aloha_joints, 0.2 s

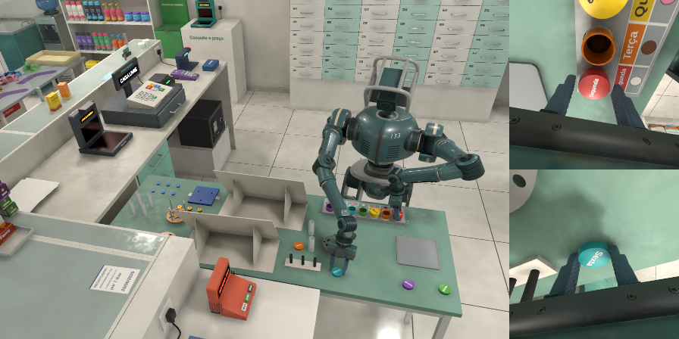R joints 87 -3 -114 39 -92 57 -131, 667 -23 16, 38 -2 -93, 1 100 -1, 43. L joints 110 28 -125 137 -93 70 16, 268 145 50, 0 18 -98, -100 -3 -1, 52. Torso joints 424. Base. Camera 1735 194 1335, -71 -38 -60, -43 90 -6
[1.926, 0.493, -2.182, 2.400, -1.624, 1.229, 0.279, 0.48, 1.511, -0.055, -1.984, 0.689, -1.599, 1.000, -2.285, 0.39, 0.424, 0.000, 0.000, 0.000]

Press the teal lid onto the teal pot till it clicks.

[1.935, 0.505, -2.180, 2.406, -1.617, 1.233, 0.271, 0.52, 1.512, -0.055, -1.984, 0.690, -1.600, 1.000, -2.284, 0.27, 0.424, 0.000, 0.000, 0.000]
